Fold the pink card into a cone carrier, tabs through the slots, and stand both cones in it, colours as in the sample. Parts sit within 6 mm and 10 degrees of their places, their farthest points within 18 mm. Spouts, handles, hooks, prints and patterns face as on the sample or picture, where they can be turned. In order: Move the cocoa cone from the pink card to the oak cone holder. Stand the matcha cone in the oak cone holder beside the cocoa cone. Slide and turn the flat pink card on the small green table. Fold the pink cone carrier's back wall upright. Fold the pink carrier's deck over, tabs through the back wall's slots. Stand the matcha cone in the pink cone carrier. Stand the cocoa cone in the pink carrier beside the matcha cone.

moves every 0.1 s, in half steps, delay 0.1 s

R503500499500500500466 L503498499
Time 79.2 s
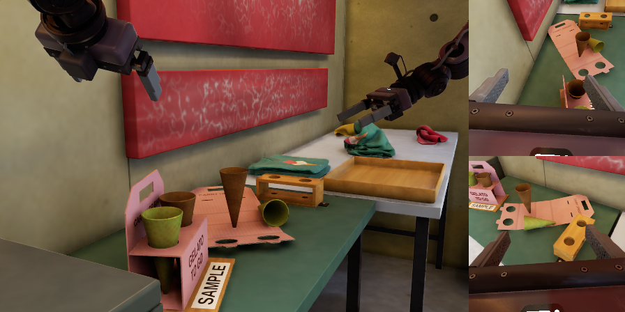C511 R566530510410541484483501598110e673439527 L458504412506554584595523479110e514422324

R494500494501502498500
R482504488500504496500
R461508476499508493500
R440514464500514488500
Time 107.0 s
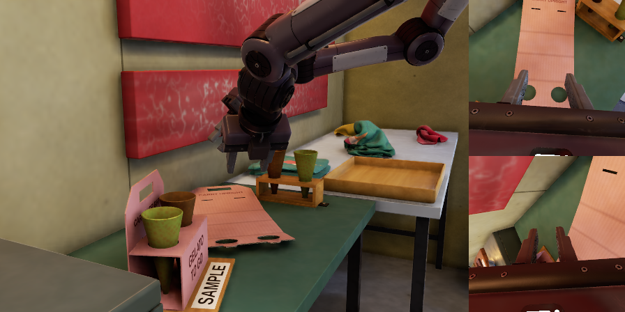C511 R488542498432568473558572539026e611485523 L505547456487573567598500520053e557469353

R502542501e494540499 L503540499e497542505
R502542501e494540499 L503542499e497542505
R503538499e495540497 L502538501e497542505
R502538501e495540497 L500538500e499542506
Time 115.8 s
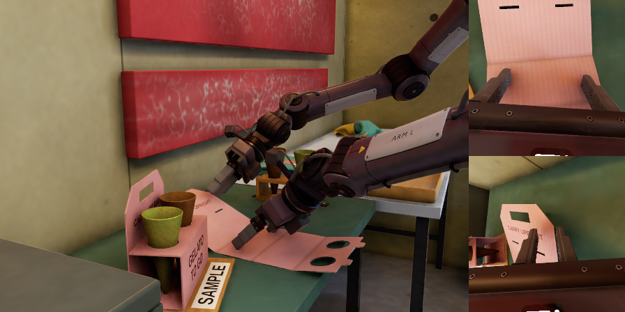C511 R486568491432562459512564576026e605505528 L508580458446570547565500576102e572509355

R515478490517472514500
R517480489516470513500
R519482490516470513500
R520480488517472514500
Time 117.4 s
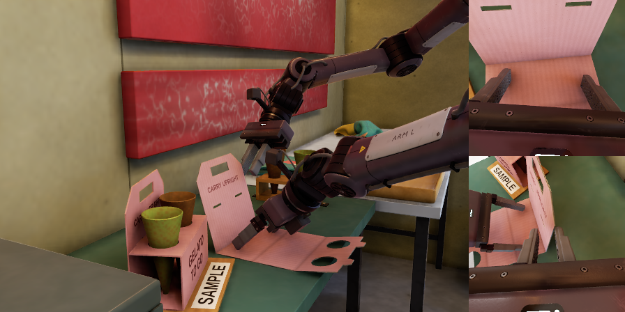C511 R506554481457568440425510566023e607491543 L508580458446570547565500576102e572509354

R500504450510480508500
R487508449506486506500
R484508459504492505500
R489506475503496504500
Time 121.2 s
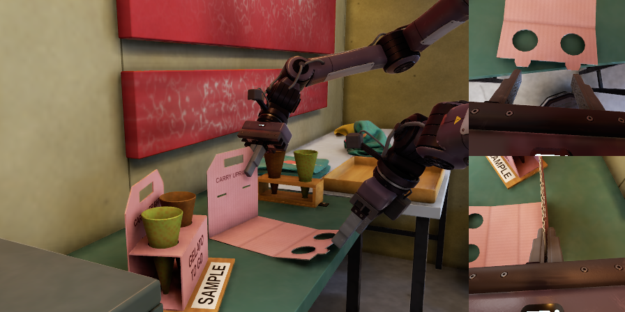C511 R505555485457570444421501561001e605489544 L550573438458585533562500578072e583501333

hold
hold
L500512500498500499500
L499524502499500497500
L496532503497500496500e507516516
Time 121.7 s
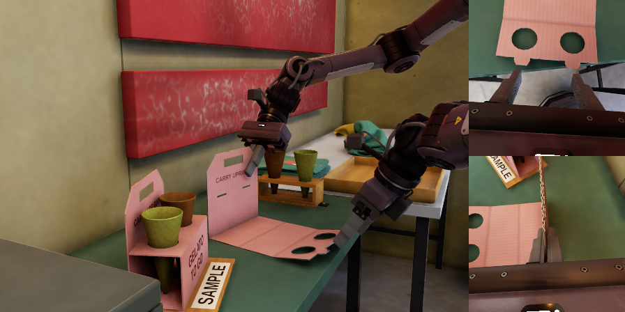C511 R505555485457570444421501561001e605489544 L549575438459585533562500578072e583502334

L495534504
L492522507498500499500
L487508511
L490494510507500508500
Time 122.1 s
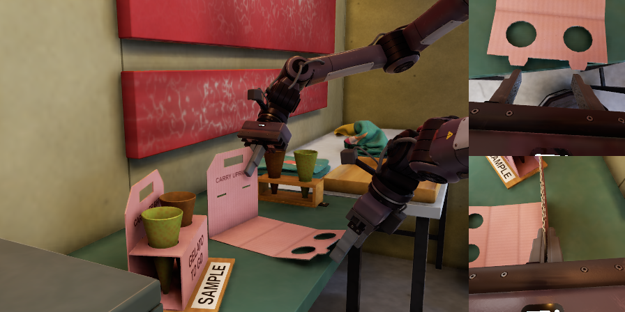C511 R505555485457570444421501561001e605489544 L547581439460586531562500578072e584505338

L493482508514500517500
L491476509518500521500
L483474514517500523500
L469480522513500518500
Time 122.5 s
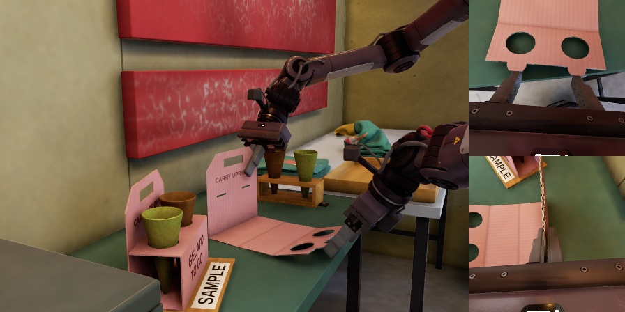C511 R504555485456570444421500562001e605489544 L546578441452579538562499578072e582503336

R504504497500500500500 L457486531509500512500
L453478535511500513500
L458468534514500517500
L467460527518500521500
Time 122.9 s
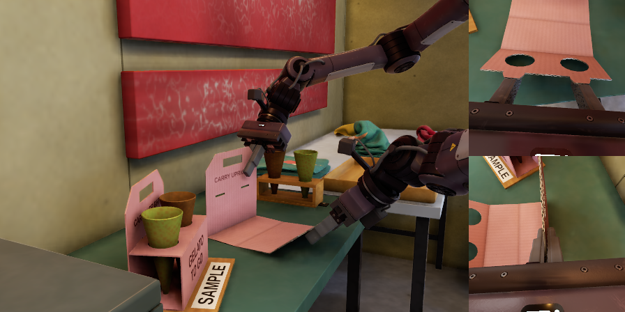C511 R504555486455570445422498562002e606489544 L537573448443568546562500578072e580505340

L468450525521498528500
L478456520521498528500
L479460518521500528500
L479466518521500528500
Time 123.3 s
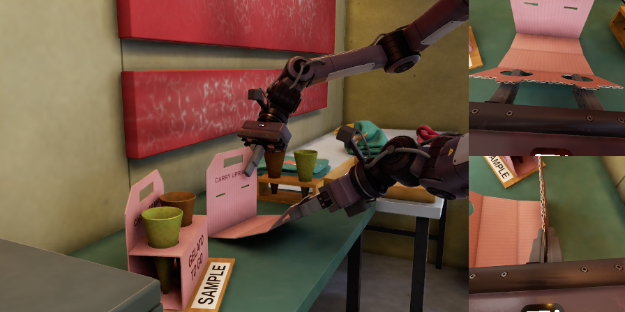C511 R504555486455570445422499562001e606489544 L531564453432551553562500579072e580507342

L479470518521500528500
L477472517521500528500
L480476516522500526500
L486482513518500521500
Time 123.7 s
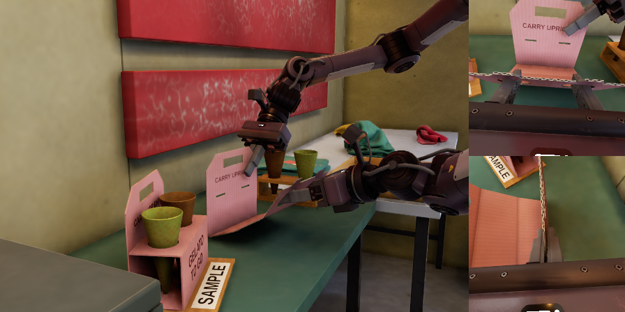C511 R504555486456570445422499562001e606489544 L525557457424523560562500579072e581511348

L491488509514500517500
L495492504
L499496502501500503500
hold
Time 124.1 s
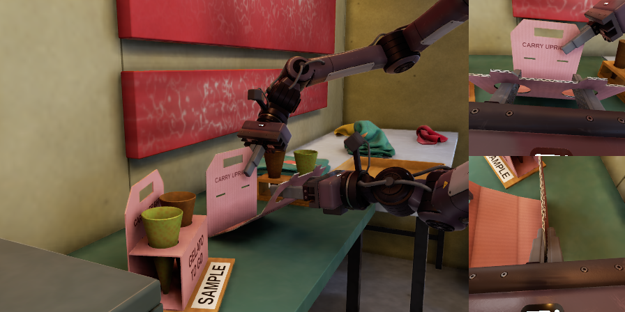C511 R504555486456570444421500562001e606489544 L523555459422511562562500579072e582513351

L501500498500500500468
hold
hold
hold
hold
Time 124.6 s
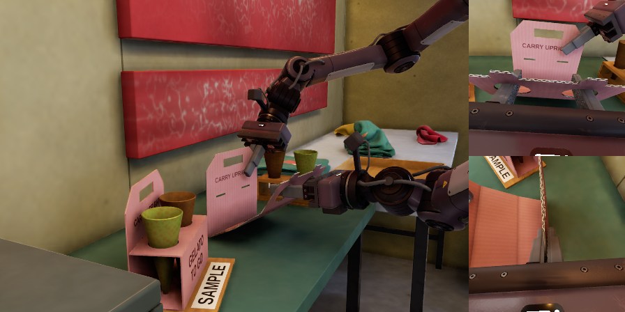C511 R504555485456570444421500562001e605489544 L523555459422510562562500578057e582513351

hold
hold
hold
hold
L501500498500500500490
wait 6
L496502503496500495500
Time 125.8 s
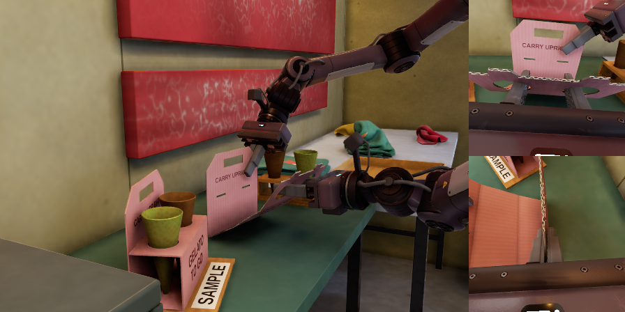C511 R504555485456570444421500562001e605489544 L523555459422510562562500578048e582513350

L490506506491500488500
L483510514486500481500
L477514517481498476500
L476516519480498475500
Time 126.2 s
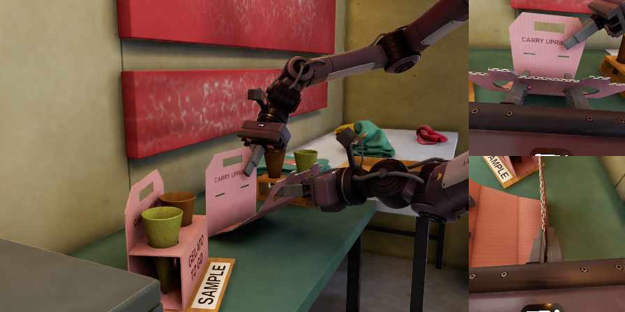C511 R504555486455570445422498563002e606489544 L520557461424524560562500578048e579511350

L477516517480500475500
L481512514480500475500
L484510512481500473500
L491514509479500472500
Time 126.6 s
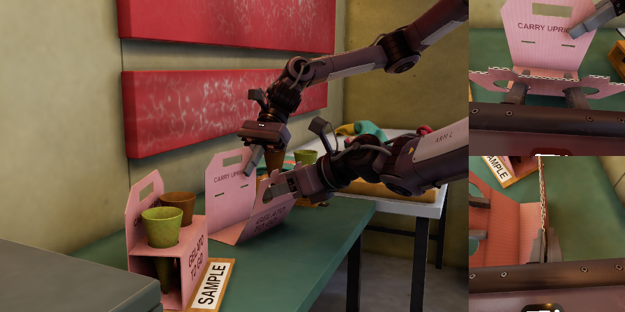C511 R504555486454570446422498563002e606489544 L516559464431547555562500579047e573508351

L492516507479500472500
L491518509479500472500
L488520509481500473500
L484524512481500473500
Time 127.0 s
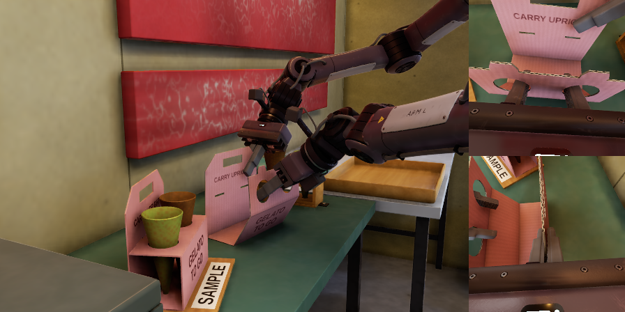C511 R504555486454570446422498563002e606489544 L514561465442568545562500579046e571509356

L478528515481500473500
L473534519484500475504
L472538521487500479500
L477536517490500485500
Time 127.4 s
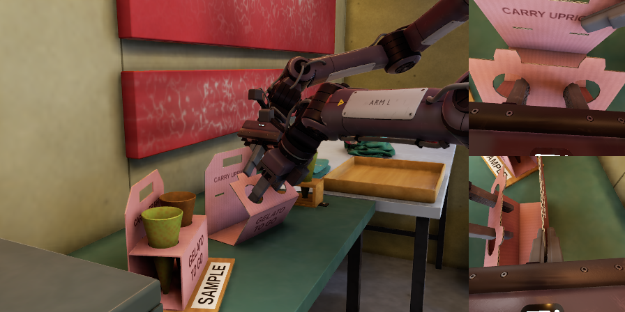C511 R504555486454570446422498563002e606489544 L510566469454582535562501578044e570512367

L482528513495498493500
L489522508499498497500
hold
hold
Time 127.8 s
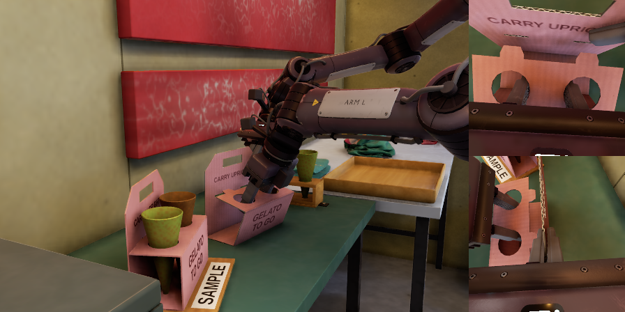C511 R504555486454570446422498563002e606489544 L506570472461587530562501578044e567512377

hold
hold
hold
L497512501498498495500
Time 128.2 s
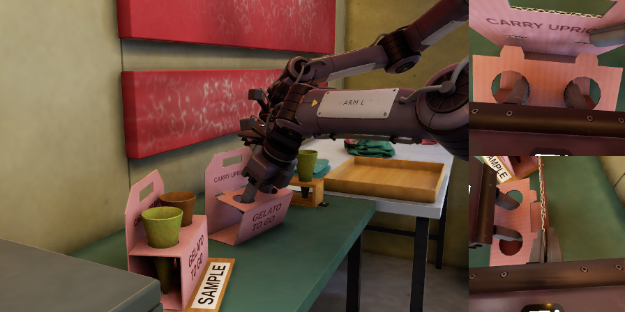C511 R504555486454570446422498563002e606489544 L506570472461587530562501578044e567512377

L494512503492498489500
L491512504490498485500
L493512505490498485500
L494510503492498489500
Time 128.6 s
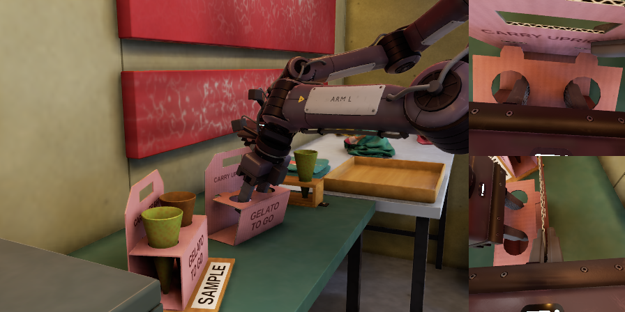C511 R504555486454570446422498563002e606489544 L505571473469592524562501578044e566511384

L495508502497498494500
L494506503499498497500
L494506503
L496506503
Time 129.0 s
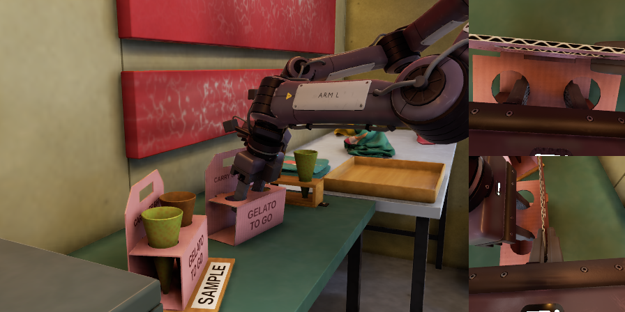C511 R504555486455570445422498562002e606489544 L503571474473594521562501579044e564509391

hold
hold
hold
L496506503
L490506506
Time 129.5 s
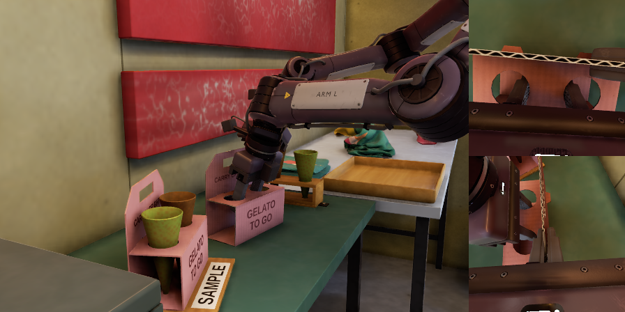C511 R504555486455570445422498562002e606489544 L503571474473594520562501579044e564509391

L486506508
L483504511
L485504510
L487504507
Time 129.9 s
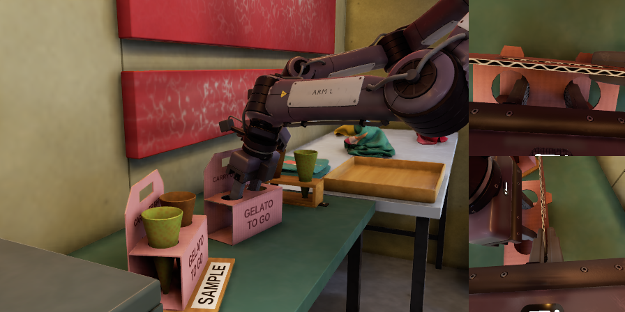C511 R503555487454570446423498563002e606489544 L501571476473594520563501577044e563507393

L492504502
L499504497
L503504495
L504506493503496499500
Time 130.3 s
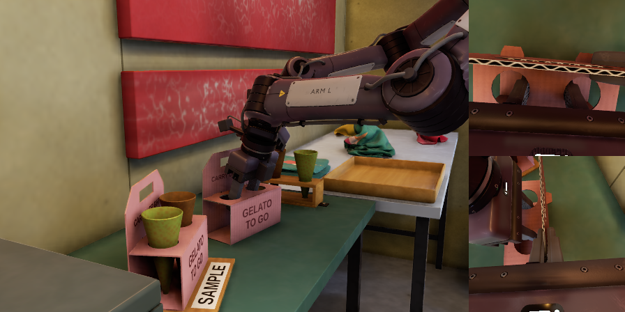C511 R503555487454570446423497563002e606489544 L501571476473594521563501578044e563507393

L503504495
hold
hold
hold
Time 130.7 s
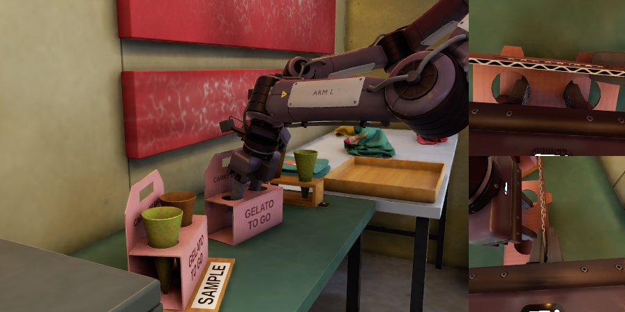C511 R504555486454570446422498563002e606489544 L502571475473594520562501578044e563508392

R509504491497496496517 L498504499502498501520
hold
hold
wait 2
R503494495498500499500
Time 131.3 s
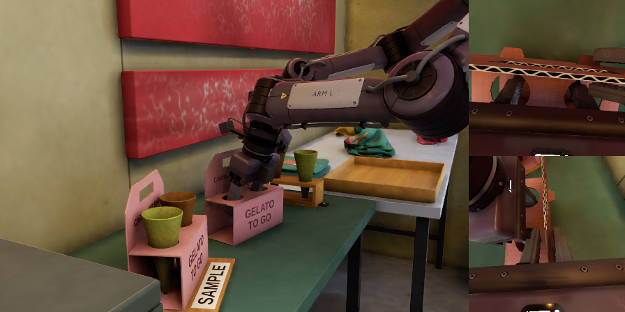C511 R504556486456571445421499562018e606490544 L501572475473594521562501579064e563508392

hold
hold
hold
hold
hold
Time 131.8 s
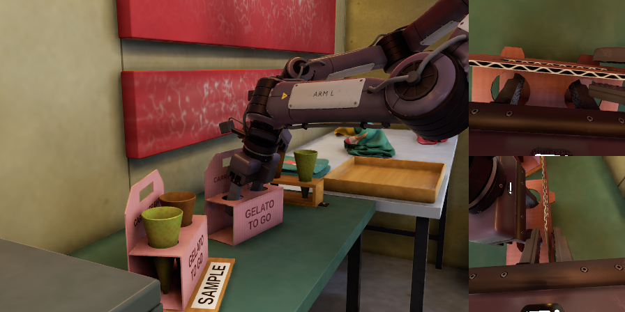C511 R505556485456570444421500562018e606489544 L502572475473594521562501579064e563508392

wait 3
R503498495
hold
hold
R509488505 L505486496
R516478513 L511470492e509508500
R524466527 L516454488
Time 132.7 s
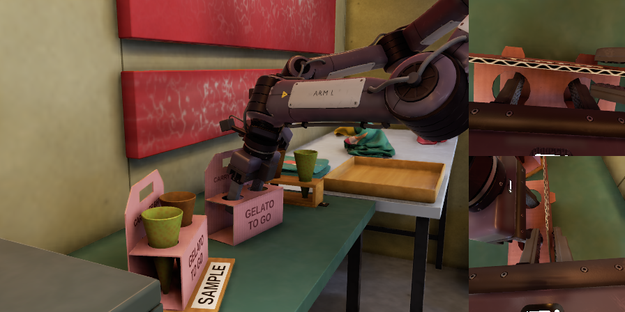C511 R506554487456570444421500562019e608489546 L502569475473594521562500579064e564509391

R532454534 L517444482501500498506
R533446539 L505442466
R531452535 L496450454500500500500
R519470520500502500500 L494470465e489492491
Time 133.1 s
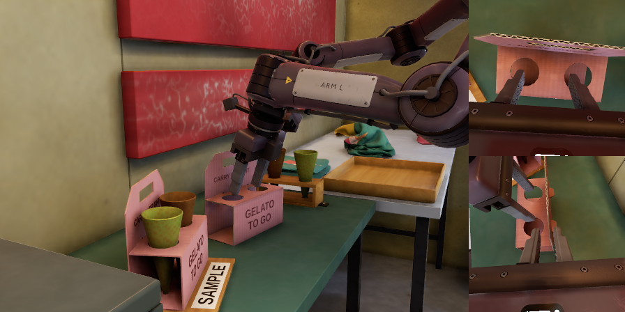C511 R513543495456570444422500562019e615483553 L504557468473594522562500579064e568512390

R507490504 Le466476488
Le454466484
Le455462482
Le455460482
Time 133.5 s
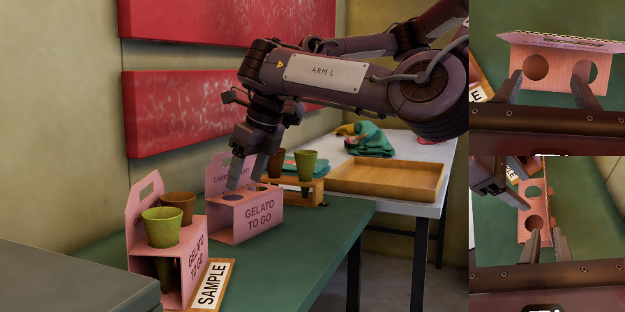C511 R513542496456570445422500563019e616483553 L503556467473594521562500579070e562508387

Le457460483
Le459458487
Le461454488
Le462452490
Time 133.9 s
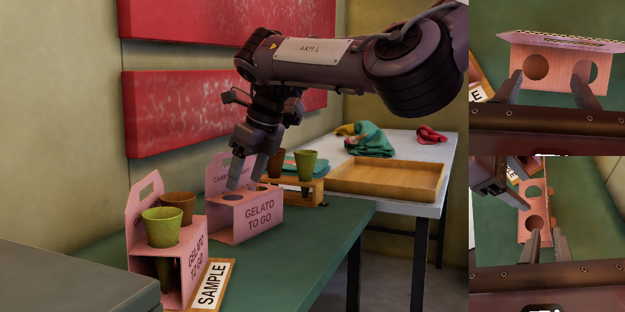C511 R513542496456570445422500563019e616483554 L503556467473594521562500579070e553499383

Le464450494
Le468450496
Le470448500
Le471448502
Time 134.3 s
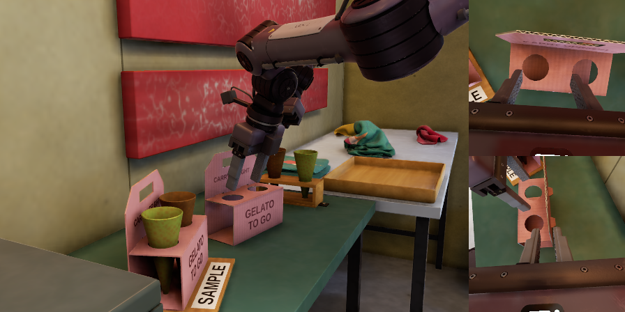C511 R513542496456570445422500563019e616482554 L503556467473594521562500579070e546489380

R504498497500500500540 L500496496e474448502
R516494509500514500540 L492482473e482458483
R530490519501532498540 L482464442
R540494522501542498540 L477458426
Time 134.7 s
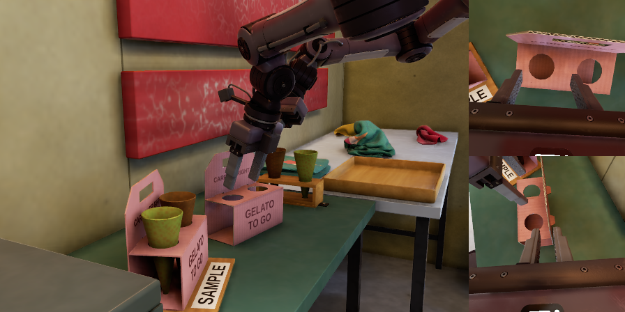C511 R516542499450571450430501571019e622482556 L501553461473594521562500579070e540477375

R542498519502546501540 L475458422
R541500521502548501540 L468462422
R540502522500550500532 L463468422
R540502522500550500500 L464474425
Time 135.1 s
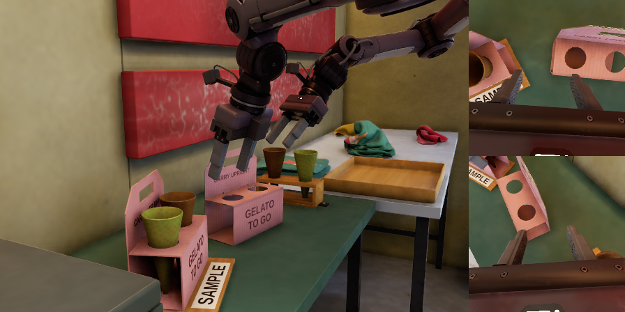C511 R524542503437571468455500589066e633480559 L495545446473594521562500579070e541473364

R543502522500548500500 L465476428
R545502523500548500500 L471480441
R546504524501548498500 L482486458
R546504524501548498500 L491492479
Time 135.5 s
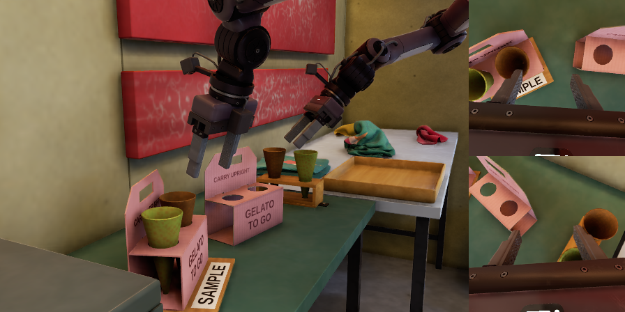C511 R534542508430571494491501600076e642477560 L488541432473594521562500579070e543470354

R546504524501548498500
R546504524501548498500 L501498498
R546502524502548501500
R540502518502542501500
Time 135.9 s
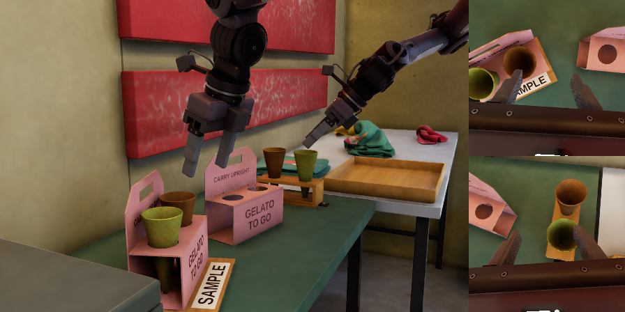C511 R545543514434572522532500595076e646478559 L487540431473594521562500579070e544469352

R532502513501532498500
R518500508501518498500
hold
hold
